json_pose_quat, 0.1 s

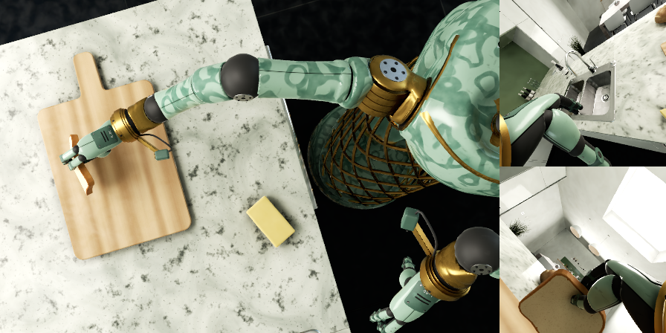R 439 -618 1037, 59 -41 -70, 57 -40 72, 5, tips 13 31 104, 18 49 105, 3 49 105. L 359 -36 1243, 0 0 -100, -100 0 0, 81, tips 13 10 103, 18 -89 104, 3 -89 105. Camera 338 -295 2053, -5 -3 -100, -48 88 0
{"right": {"position": [0.439, -0.618, 1.037], "rotation": [0.345, 0.817, 0.426, 0.182], "gripper": 0.005, "thumb": [0.013, 0.031, 0.104], "index": [0.018, 0.049, 0.105], "middle": [0.003, 0.049, 0.105]}, "left": {"position": [0.359, -0.036, 1.243], "rotation": [0.000, 0.707, -0.707, -0.002], "gripper": 0.081, "thumb": [0.013, 0.010, 0.103], "index": [0.018, -0.089, 0.104], "middle": [0.003, -0.089, 0.105]}}

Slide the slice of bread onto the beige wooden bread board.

{"right": {"gripper": 0.003, "thumb": [0.013, 0.033, 0.104], "index": [0.017, 0.048, 0.105], "middle": [0.003, 0.049, 0.104]}, "left": {"position": [0.359, -0.036, 1.244], "rotation": [0.000, 0.707, -0.707, -0.001]}}
